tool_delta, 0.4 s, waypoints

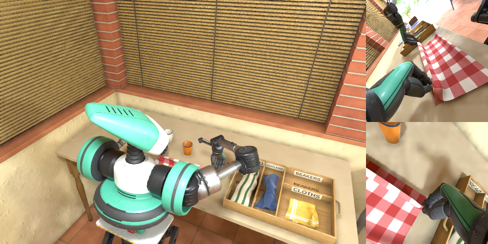R 167 1044 1115, -20 90 -39, 39 43 81, 0, tips 13 38 125, 21 49 125, 4 50 126, -13 47 122, -28 49 109. L -150 1044 1266, 13 99 -7, -89 15 43, 0, tips 12 -37 125, 21 -49 125, 4 -48 125, -13 -47 121, -28 -49 110. Base. Camera 1915, -1 54 84, 100 1 0

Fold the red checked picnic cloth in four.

R500514513500500500501t503510497i499495499m500497498l501501500 L492502518497499500500t503490497i499505498m500502499r500500500l500500500
